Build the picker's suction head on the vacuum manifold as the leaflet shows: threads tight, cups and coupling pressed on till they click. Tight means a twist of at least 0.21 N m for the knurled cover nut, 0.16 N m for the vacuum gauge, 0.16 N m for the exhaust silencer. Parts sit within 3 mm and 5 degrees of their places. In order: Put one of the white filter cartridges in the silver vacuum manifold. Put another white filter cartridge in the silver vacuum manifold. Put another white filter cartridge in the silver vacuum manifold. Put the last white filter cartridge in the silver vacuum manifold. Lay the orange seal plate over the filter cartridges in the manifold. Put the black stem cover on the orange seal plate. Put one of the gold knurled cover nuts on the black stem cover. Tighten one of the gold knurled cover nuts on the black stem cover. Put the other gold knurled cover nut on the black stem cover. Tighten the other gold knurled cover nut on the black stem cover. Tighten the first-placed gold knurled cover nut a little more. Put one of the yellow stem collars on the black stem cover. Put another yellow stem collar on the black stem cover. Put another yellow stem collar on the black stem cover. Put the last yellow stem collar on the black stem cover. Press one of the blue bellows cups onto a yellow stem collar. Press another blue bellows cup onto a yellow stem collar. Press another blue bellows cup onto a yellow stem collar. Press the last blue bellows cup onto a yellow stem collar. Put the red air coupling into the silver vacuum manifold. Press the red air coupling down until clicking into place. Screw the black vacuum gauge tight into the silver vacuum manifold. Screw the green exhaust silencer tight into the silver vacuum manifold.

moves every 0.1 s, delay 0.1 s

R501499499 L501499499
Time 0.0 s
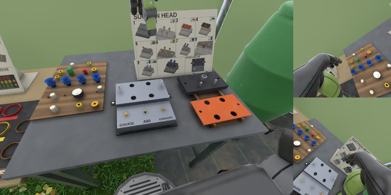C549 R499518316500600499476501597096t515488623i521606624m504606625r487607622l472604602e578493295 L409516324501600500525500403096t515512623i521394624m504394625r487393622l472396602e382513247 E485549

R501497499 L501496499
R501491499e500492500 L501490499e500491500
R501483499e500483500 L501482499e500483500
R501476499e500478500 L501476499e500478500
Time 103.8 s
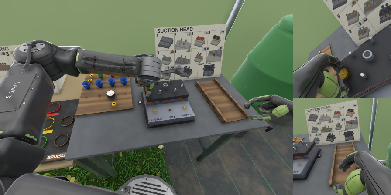C549 R606601317429571507510499600037t515521624i523573625m507573625r490540566l479539559e626588218 L503600348499600501519501402036t513477624i524422626m505428625r490460566l479461559e431545321 E510549

L512500512t501500500i499512497m504505499
L495501507i500503499m502510498
L485500498i500497501
L486500496m500500501
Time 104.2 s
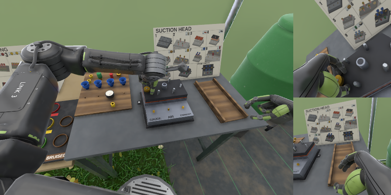C549 R605602317429570507510499600037t515521624i523573625m507573625r490540566l479539559e624588218 L505600351500600500517500401030t515477624i523435624m507430625r490460566l479461559e431546322 E510549

Li500497501m499501500
L498500498
hold
Lt499501500i500498500m500499500
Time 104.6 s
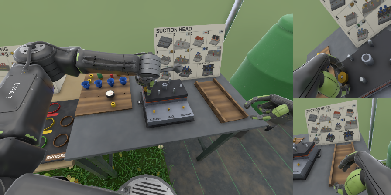C549 R605601317429570507510499600037t515521624i523573625m507573625r490540566l479539559e625588218 L502600351500600500517500401032t515477624i524430625m506430625r490460566l479461559e429546321 E510549

hold
L499498499m500499500
L499489500t500502501i500498501
L496478503t500503501i500497501m500498500
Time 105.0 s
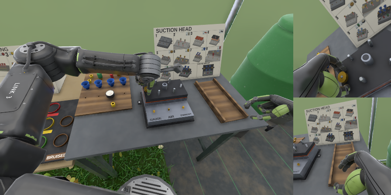C549 R605601317429570507510499600037t515521624i523573625m507573625r490540566l479539559e625588218 L502600351500600500517500401034t515477624i524429625m506429625r490460566l479461559e429546321 E510549

L486475515t500502500i500498500
L476479527e481490494
L468490536e478495493
L465501539e478503493
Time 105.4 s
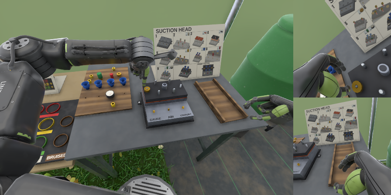C549 R605602317429570507510499600037t515521624i523573625m507573625r490540566l479539559e625588218 L495591359500600500517500401038t514480624i524426626m506427625r490460566l479461559e424543320 E510549

L464508540e482507494
L465510540e486507495
L465512539
L466514538
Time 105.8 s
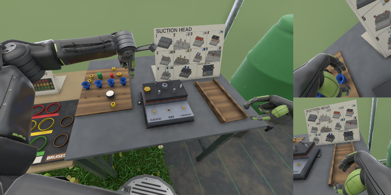C549 R606602317429570507510499600037t515521624i523573625m507573625r490540566l479539559e625588218 L480595377500600499517499401038t514480624i524426625m506427625r490460566l479461559e416544317 E510549

L465516539
L466516538
L468516535
L472515532
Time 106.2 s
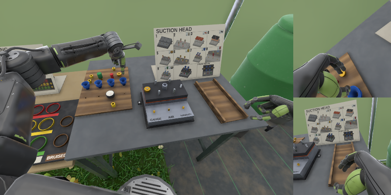C549 R606602317429570507510499600037t515521624i523573625m507573625r490540566l479539559e625588218 L466602394500600499517499401038t514480624i524426625m506427625r490460566l479461559e413549316 E510549

L478512526e507505503
L485509518
L492504509
hold
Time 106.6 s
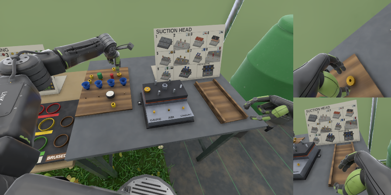C549 R606602317429570507510499600037t515521624i523573625m507573625r490540566l479539559e625588217 L457608405500600500517500401038t514480624i524426625m506427625r490460566l479461559e416553317 E510549

hold
hold
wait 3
L499499500
hold
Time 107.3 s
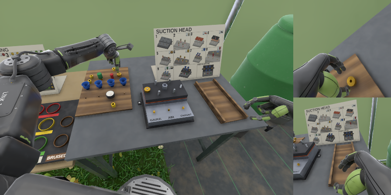C549 R606602317429570507510499600037t515521624i523573625m507573625r490540566l479539559e625588217 L457608405500600500517500401038t514480624i524426625m506427625r490460566l479461559e416553317 E510549

hold
hold
L499510498
L500520498
